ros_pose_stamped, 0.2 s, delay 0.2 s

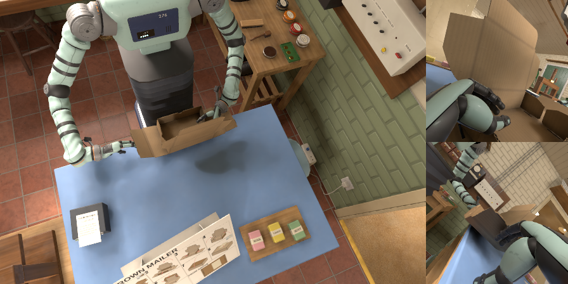R 422 -242 910, 7 63 -78, 8 77 63, 66, tips 13 0 104, 18 79 106, 4 79 105. L 410 73 919, -2 -97 -22, -97 7 -22, 12, tips 14 -28 104, 18 -52 105, 4 -53 105. Base. Camera 869 -131 2031, -30 19 -93, 35 93 8
right_pose: {position: {x: 0.4224, y: -0.2421, z: 0.9096}, orientation: {x: 0.049, y: 0.941, z: 0.334, w: 0.018}}
right_gripper: {position: 0.0665}
right_thumb: {thumb_x: 0.0131, thumb_y: -0.0002, thumb_z: 0.1043}
right_index: {index_x: 0.0180, index_y: 0.0789, index_z: 0.1057}
right_middle: {middle_x: 0.0035, middle_y: 0.0789, middle_z: 0.1055}
left_pose: {position: {x: 0.4101, y: 0.0731, z: 0.9192}, orientation: {x: 0.478, y: -0.618, z: 0.484, w: 0.394}}
left_gripper: {position: 0.0120}
left_thumb: {thumb_x: 0.0138, thumb_y: -0.0281, thumb_z: 0.1043}
left_index: {index_x: 0.0180, index_y: -0.0522, index_z: 0.1051}
left_middle: {middle_x: 0.0038, middle_y: -0.0533, middle_z: 0.1053}
base: {forward: 0.0000, left: 0.0000, turn_left: 0.000}

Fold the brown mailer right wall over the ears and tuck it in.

right_pose: {position: {x: 0.4492, y: -0.1732, z: 0.9467}, orientation: {x: 0.031, y: 0.933, z: 0.357, w: 0.013}}
right_gripper: {position: 0.0667}
right_index: {index_x: 0.0180, index_y: 0.0796, index_z: 0.1057}
right_middle: {middle_x: 0.0033, middle_y: 0.0801, middle_z: 0.1054}
left_pose: {position: {x: 0.4103, y: 0.0722, z: 0.9168}, orientation: {x: 0.478, y: -0.615, z: 0.486, w: 0.398}}
left_gripper: {position: 0.0122}
left_thumb: {thumb_x: 0.0131, thumb_y: -0.0273, thumb_z: 0.1041}
left_index: {index_x: 0.0180, index_y: -0.0516, index_z: 0.1050}
left_middle: {middle_x: 0.0033, middle_y: -0.0522, middle_z: 0.1050}
base: {forward: 0.0000, left: 0.0001, turn_left: 0.000}
